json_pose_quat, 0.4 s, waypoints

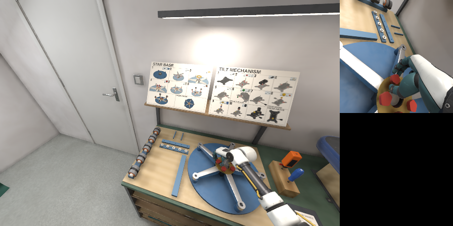R 445 -428 114, 0 -1 -100, 97 25 0, 29, tips 15 25 124, 24 69 125, 6 69 125, -10 40 66, -21 39 60. Base. Head -13 35. Camera 77 -25 817, 80 -18 -58, -22 -98 0
{"arm": {"position": [0.445, -0.428, 0.114], "rotation": [0.004, 0.614, 0.789, -0.003], "gripper": 0.029, "thumb": [0.015, 0.025, 0.124], "index": [0.024, 0.069, 0.125], "middle": [0.006, 0.069, 0.125], "ring": [-0.010, 0.040, 0.066], "little": [-0.021, 0.039, 0.060]}, "base": [0.000, 0.000, 0.000], "head": [-0.222, 0.614]}

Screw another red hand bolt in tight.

{"arm": {"position": [0.446, -0.429, 0.115], "rotation": [0.000, 0.333, 0.943, 0.002], "gripper": 0.022, "thumb": [0.015, 0.030, 0.124], "index": [0.024, 0.065, 0.125], "ring": [-0.010, 0.041, 0.065]}}
